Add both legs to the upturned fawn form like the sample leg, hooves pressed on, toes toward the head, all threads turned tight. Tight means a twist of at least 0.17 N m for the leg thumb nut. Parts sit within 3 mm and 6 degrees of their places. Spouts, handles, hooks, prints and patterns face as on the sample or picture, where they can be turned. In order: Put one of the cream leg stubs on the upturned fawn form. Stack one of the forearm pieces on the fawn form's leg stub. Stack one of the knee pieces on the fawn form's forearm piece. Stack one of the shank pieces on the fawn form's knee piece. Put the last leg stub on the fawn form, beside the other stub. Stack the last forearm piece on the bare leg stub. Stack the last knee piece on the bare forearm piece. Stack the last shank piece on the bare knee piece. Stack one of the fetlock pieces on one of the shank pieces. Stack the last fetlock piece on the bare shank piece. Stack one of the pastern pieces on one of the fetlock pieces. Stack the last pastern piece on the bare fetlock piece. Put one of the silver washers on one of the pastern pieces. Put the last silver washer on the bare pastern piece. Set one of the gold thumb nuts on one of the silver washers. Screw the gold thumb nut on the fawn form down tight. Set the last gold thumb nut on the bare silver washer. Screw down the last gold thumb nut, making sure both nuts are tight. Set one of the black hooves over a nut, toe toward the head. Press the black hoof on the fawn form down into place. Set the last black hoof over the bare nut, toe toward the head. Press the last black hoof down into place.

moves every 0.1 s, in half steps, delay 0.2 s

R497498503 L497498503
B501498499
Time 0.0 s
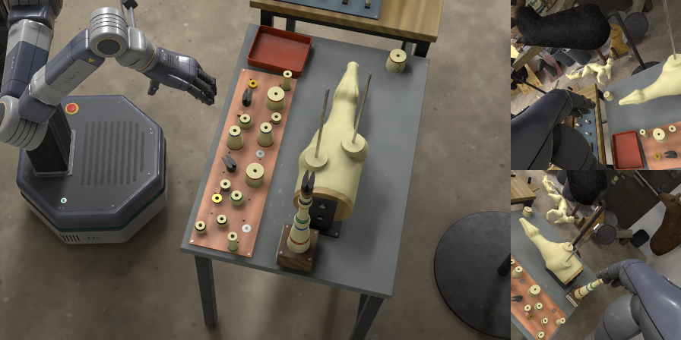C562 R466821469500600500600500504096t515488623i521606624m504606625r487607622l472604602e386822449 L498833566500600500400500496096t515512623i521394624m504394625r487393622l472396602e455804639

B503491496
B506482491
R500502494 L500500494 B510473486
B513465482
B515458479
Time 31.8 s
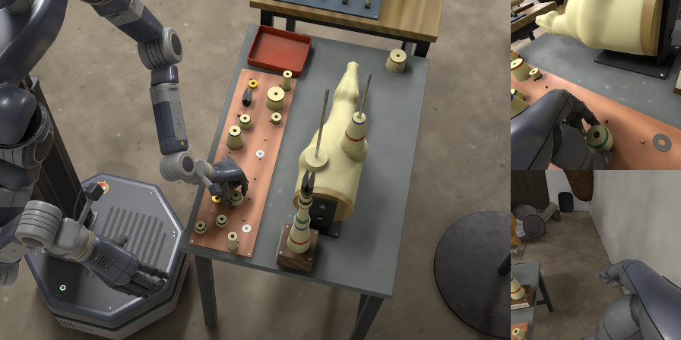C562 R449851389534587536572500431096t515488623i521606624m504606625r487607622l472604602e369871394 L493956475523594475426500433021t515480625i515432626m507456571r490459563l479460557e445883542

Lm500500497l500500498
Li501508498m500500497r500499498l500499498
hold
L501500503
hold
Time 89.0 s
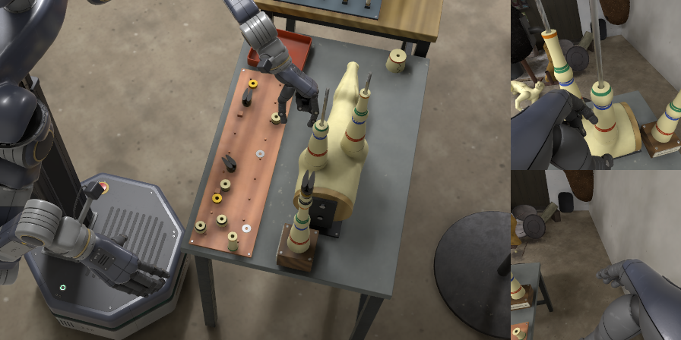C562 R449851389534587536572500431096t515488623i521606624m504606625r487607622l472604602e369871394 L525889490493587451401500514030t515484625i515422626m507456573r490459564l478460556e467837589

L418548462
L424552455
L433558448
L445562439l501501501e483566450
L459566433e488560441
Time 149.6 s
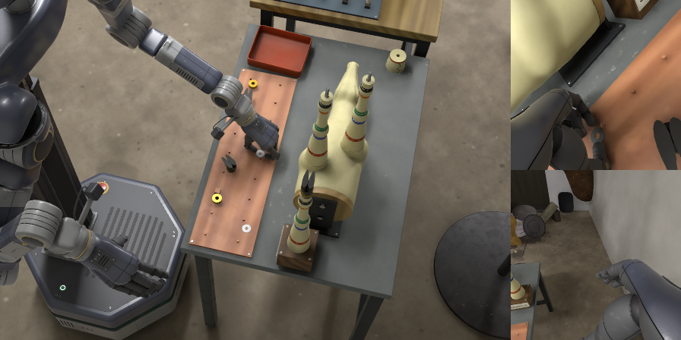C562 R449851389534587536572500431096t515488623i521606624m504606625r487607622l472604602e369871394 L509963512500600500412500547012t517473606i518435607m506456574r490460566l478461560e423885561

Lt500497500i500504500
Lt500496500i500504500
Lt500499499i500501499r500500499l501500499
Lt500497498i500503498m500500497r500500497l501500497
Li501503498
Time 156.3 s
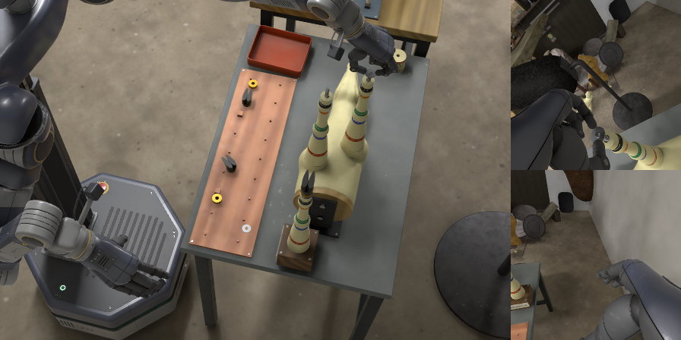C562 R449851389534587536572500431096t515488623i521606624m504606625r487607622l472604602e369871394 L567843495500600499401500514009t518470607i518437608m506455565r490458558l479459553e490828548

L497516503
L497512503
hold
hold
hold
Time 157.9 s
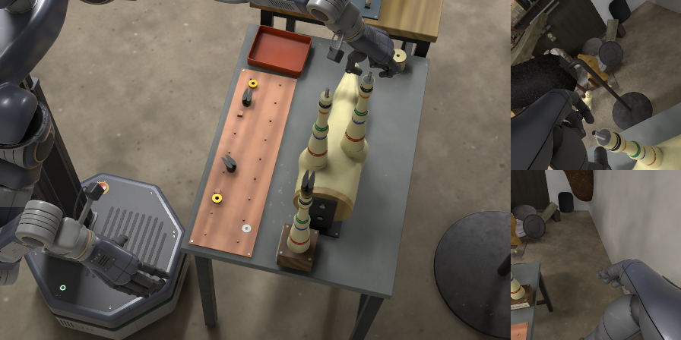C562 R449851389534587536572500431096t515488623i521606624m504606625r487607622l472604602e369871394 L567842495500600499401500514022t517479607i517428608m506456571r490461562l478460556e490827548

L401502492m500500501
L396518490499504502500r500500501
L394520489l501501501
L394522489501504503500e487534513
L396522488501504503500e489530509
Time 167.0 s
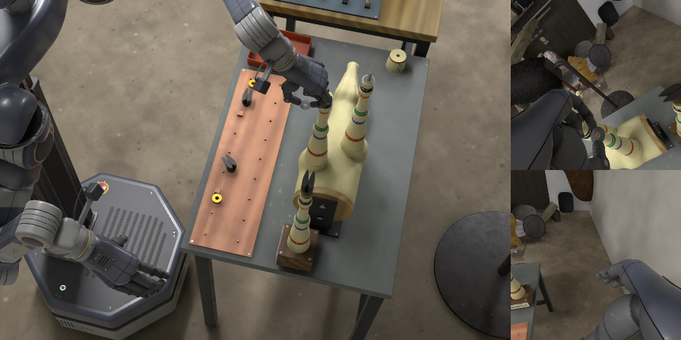C562 R449851389534587536572500431096t515488623i521606624m504606625r487607622l472604602e369871394 L534841477499600500401499516009t517470607i518437608m506455564r490459558l478459552e490821552

L537496529
L523500518499498497500
L511500510
hold
hold
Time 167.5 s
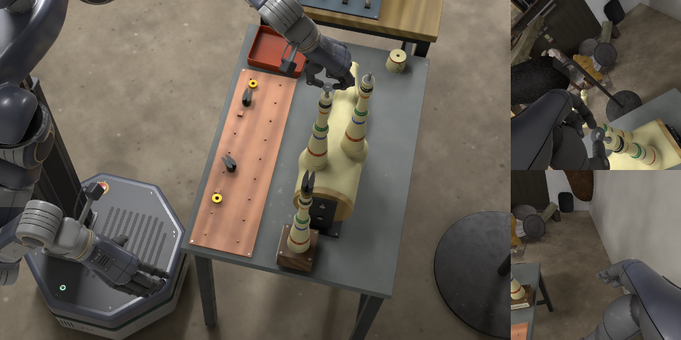C562 R449851389534587536572500431096t515488623i521606624m504606625r487607622l472604602e369871394 L543838483500600499401500514009t517470607i518437608m506455564r490459558l478459552e490820554

hold
hold
hold
L497500503
hold
L497500501
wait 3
L497502503
L497506503
L499508504
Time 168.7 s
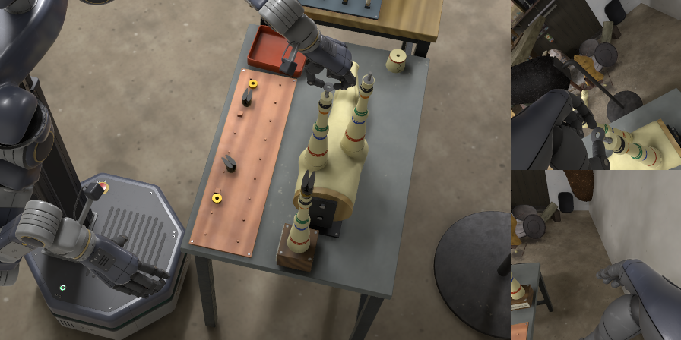C562 R449851389534587536572500431096t515488623i521606624m504606625r487607622l472604602e369871394 L543839484500600499401500514009t517470607i518437608m506455564r490459558l478459552e490821554

L499508504
L497506503
L497506503
hold
hold
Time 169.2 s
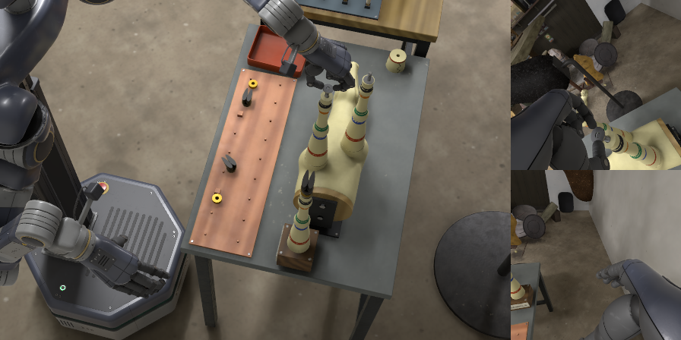C562 R449851389534587536572500431096t515488623i521606624m504606625r487607622l472604602e369871394 L543841484500600499401500514009t517470607i518437608m506455564r490459558l478459552e489822555

hold
L497508501
L497516501
L499522502
L499522502e498504506
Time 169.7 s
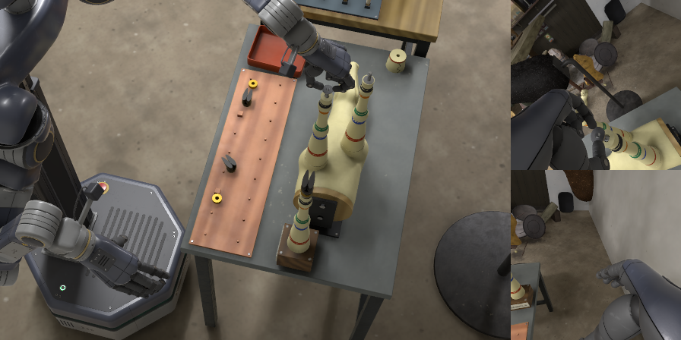C562 R449851389534587536572500431096t515488623i521606624m504606625r487607622l472604602e369871394 L543843484500600499401500514009t517470607i518437608m506455564r490459558l478459552e489824555

L497516501e498504506
L497508503
L497504503
hold
hold
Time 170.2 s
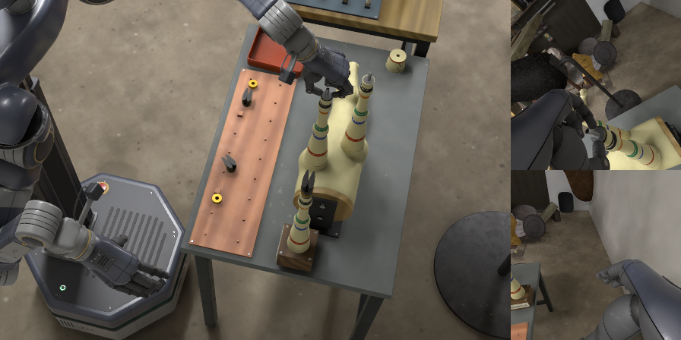C562 R449851389534587536572500431096t515488623i521606624m504606625r487607622l472604602e369871394 L543847484500600499401500514009t517470607i518438608m506455564r490459558l478459552e489825556

Lt500498499i501505497r500499500
L499500504t500499500i500502499
Lt500501500i500499500r500501500
L497498501t500502500i500497500r500501500
Lt500504500i500496500
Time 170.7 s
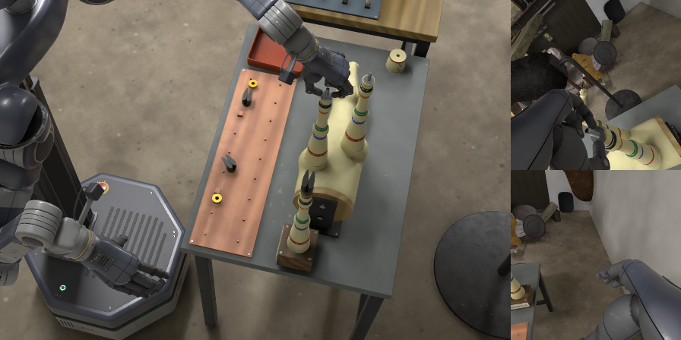C562 R449851389534587536572500431096t515488623i521606624m504606625r487607622l472604602e369871394 L543847484500600499401500514009t517471607i518438608m506455564r490458558l478459552e488825556

L497492501t499505500i499494500
L499476502t498510500i498489500m500501505r500500504l500500503
L497458501t499508500m500500506r500501504l500501503
L497446501m500500506
L497446501t500501499i500498499m500500505r500500502l501502503
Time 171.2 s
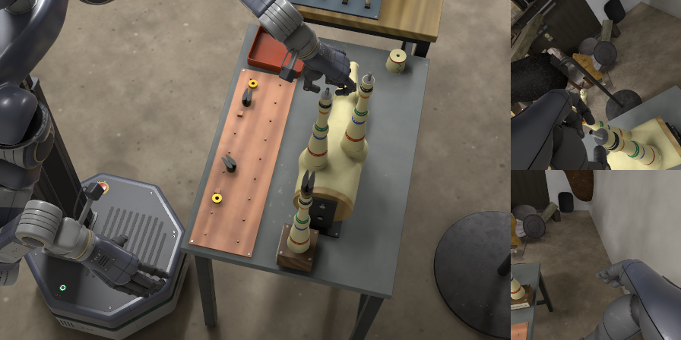C562 R449851389534587536572500431096t515488623i521606624m504606625r487607622l472604602e369871394 L543843484500600499401500514025t516481607i516426608m506456568r490459560l478459554e489823555

L497458501m500501504r500500502l501501503
L497474501m500501503r500500502l501501503
L499488502r500500502l500500502
Lr500500502l500500502
Lr500500502
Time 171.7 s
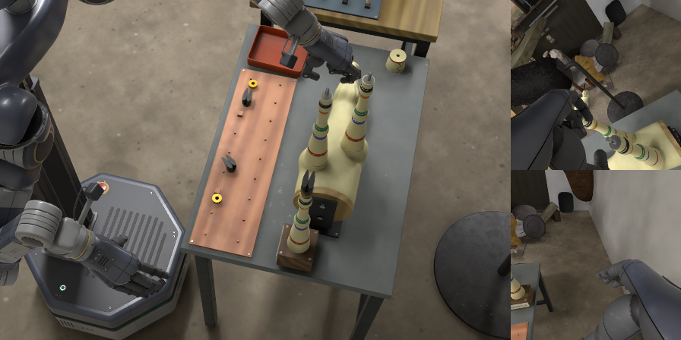C562 R449851389534587536572500431096t515488623i521606624m504606625r487607622l472604602e369871394 L543833484500600499401500514026t516482606i516424607m506457574r490460564l479461558e490818553

hold
Lr500500501
Lt501502504i500497506m500500505
Lt502508513i501488515m499495523
Lt499519517i503477517m498473544
Lt497526512i505476510m498448544
Lt499521505i505487503m498448527
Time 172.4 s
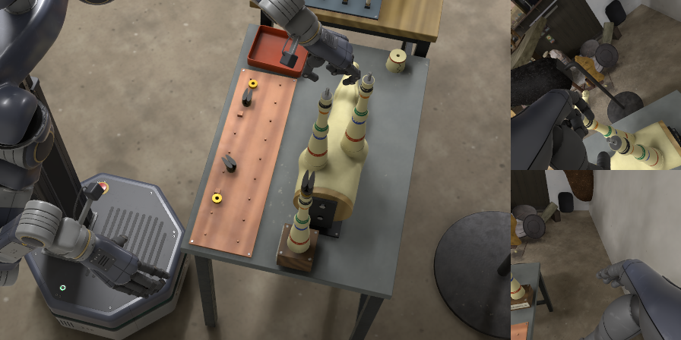C562 R449851389534587536572500431096t515488623i521606624m504606625r487607622l472604602e369871394 L543833484500600499401500514036t518487615i516415619m506456589r490460566l479461560e490818553

Lt500512500i505494499m503461508
Lt500504499m502482500
Lm502492499
L497496503t499496501i501503500m501504499
L495480509t500488501i500511500m500512500e500482506
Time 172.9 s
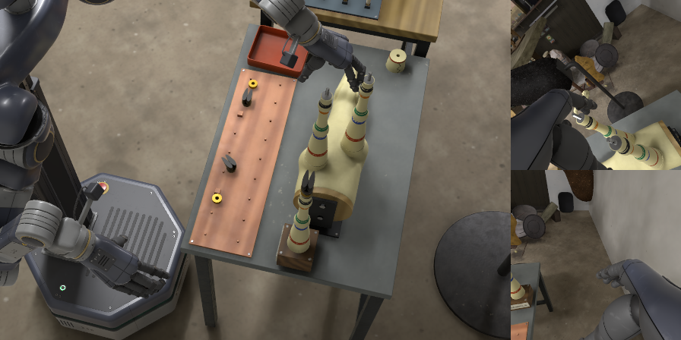C562 R449851389534587536572500431096t515488623i521606624m504606625r487607622l472604602e369871394 L543833484500600499401500514096t515511623i523397625m506395625r490460566l479461560e490818553

L490472518500496500500t500484501m500512500e499478510
L481508538500492500500t500487500m500512500
L473554554500490500500t500489500i500508499m500512500
L472578564499488502500t500487500i500512500m500512500
L472582564499488502500t500493500i500512500m500512500
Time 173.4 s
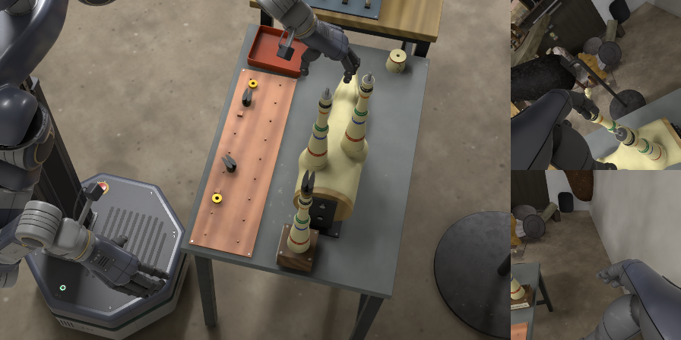C562 R449851389534587536572500431096t515488623i521606624m504606625r487607622l472604602e369871393 L540836491500600499400500509069t515494624i523409625m506412625r490460566l479461560e488820560

L471582562500488500500t500496500i500505500m500505500e464558556
L469580559500488500500t500497500i500505500m500505500e461550554
L469578559500488500500m500502500
L469580559502488501500t500501500i501500500m501500500
L471580560502488501500t500496500i500502500m500503500r500500499l500500499
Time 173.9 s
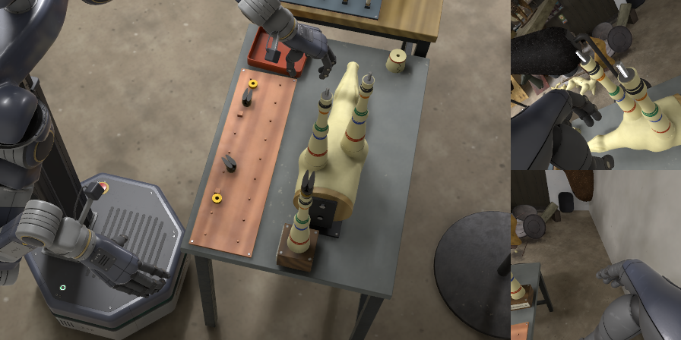C562 R449851389534587536572500431096t515488623i521606624m504606625r487607622l472604602e369872394 L532858508500600499400500498047t515485624i523422625m506423625r490460566l479461560e478836576

L471580560500488500500t500498500i500501500m500501500r500500501l501500500e440552541
L471580560500488500500t500496500i500503500m500502500r500500499e434550539
L469580559500488500500t499500500i500501500m500499500r500500501l500500501e432546534
L469580559500488500500e427544530
L472580558502488501500t500501500e426540526
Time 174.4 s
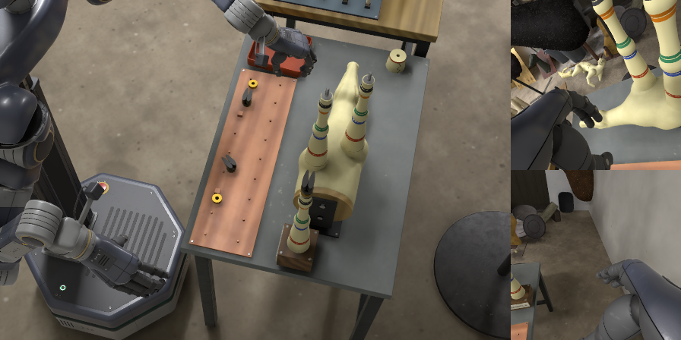C562 R449851390534587536572500431096t515488623i521606624m504606625r487607622l472604602e369871394 L524881524500600499401500486043t515482625i524424625m506425625r490460566l479461559e460851587

L472580558502488501500e425536521
L471580560500488500500e422534518
L469578559500488500500e422530514
L469578559500488500500e425524509
L471580560500488500500e430518506
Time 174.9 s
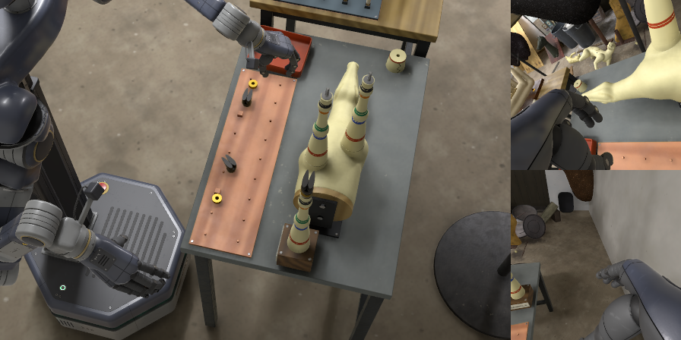C562 R449851390534587536572500431096t515488623i521606624m504606625r487607622l472604602e369871394 L517903540500600499403500475044t515483625i524424625m506424625r490460566l478461560e438861593

L471580560502488501500e435514504
L471580560502488501500e441510501
L471580560500488500500e444508498
L471580560500488500500e459496507
L470578557500488500500e487478521
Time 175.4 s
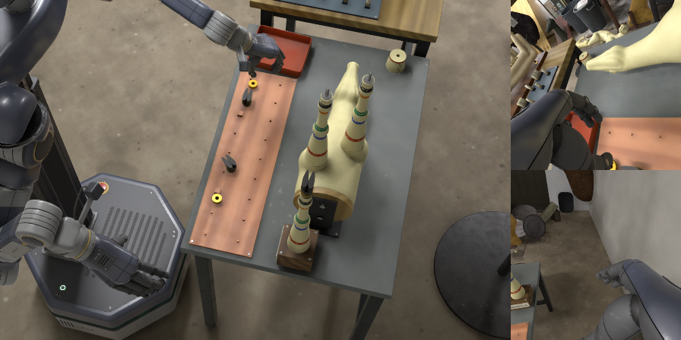C562 R449851389534587536572500431096t515488623i521606624m504606625r487607622l472604602e369871394 L509926557500600500407500464044t515483625i524424625m506424625r490460566l478461560e420865593

L474572552500490500500e497478520
L479568544500490500500e492496504
L487560525
L493548508
L498532499500498500500
